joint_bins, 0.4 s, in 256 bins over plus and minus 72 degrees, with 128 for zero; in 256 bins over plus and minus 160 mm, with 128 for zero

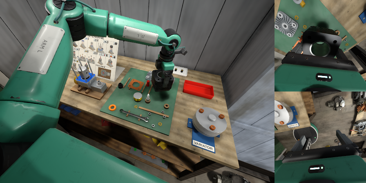R joints 150 83 -128 125 -72 104 -138, 398 -424 253, 0 0 -100, 0 -100 0, 110. L joints 112 22 -114 90 -69 75 1, 620 78 152, 0 0 -100, -87 -50 0, 98. Torso joints 577. Base. Head 22 46. Camera 131 28 548, 64 26 -73, 37 -93 0

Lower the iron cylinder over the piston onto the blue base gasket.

128 128 128 128 128 128 128 255 136 139 124 135 131 129 152 204 128 128 128 128 128 128
